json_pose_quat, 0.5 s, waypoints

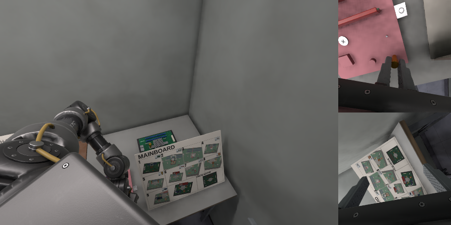R 327 -128 980, 67 53 -51, -51 -16 -84, 110. L 176 314 850, 0 0 -100, 40 -92 0, 14. Base. Head 34 43. Camera 118 47 1624, 60 41 -69, 57 -82 0
{"right": {"position": [0.327, -0.128, 0.980], "rotation": [0.464, -0.743, 0.451, -0.171], "gripper": 0.110}, "left": {"position": [0.176, 0.314, 0.850], "rotation": [0.000, 0.979, 0.202, 0.000], "gripper": 0.014}, "base": [0.000, 0.000, 0.000], "head": [0.602, 0.758]}

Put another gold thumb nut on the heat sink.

{"right": {"position": [0.327, -0.127, 0.980]}, "left": {"position": [0.178, 0.337, 0.903], "rotation": [0.002, 0.964, 0.267, 0.001], "gripper": 0.000}}
